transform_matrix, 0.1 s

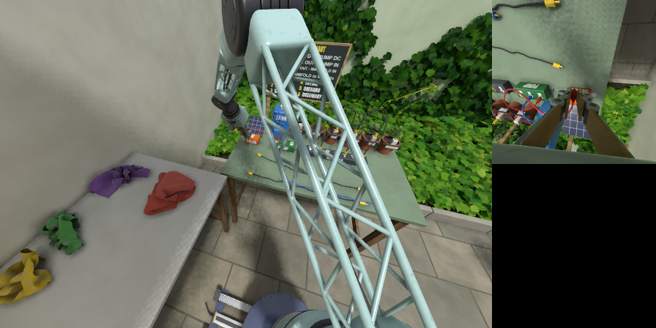R 871 498 145, 43 -20 -88, 16 98 -14, 14. Base. Camera 56 236 782, 65 22 -73, 31 -95 0
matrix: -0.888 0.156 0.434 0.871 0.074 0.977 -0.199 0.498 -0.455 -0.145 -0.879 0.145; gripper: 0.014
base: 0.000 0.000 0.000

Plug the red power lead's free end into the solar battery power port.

matrix: -0.819 0.228 0.526 0.920 0.151 0.971 -0.186 0.502 -0.553 -0.073 -0.830 0.147; gripper: 0.000
